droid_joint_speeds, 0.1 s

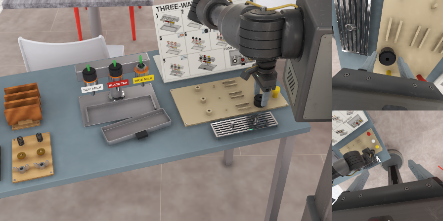R joints 145 -7 -133 103 -29 44 -158, 457 -7 448, 0 0 -100, 0 -100 0, 110. L joints 72 20 -111 97 -65 -20 90, 437 153 31, 1 0 -100, 97 25 1, 57. Torso joints 863. Base. Camera -840 465 1131, 74 2 -67, 0 -100 -3

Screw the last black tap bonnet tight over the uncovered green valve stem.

[0.00, 0.00, 0.00, 0.00, 0.00, 0.00, 0.00, 0.00, -0.05, -0.02, -0.02, -0.09, 0.05, -0.02, -0.07, 0.48, 0.000, 0.000, 0.000, 0.00]
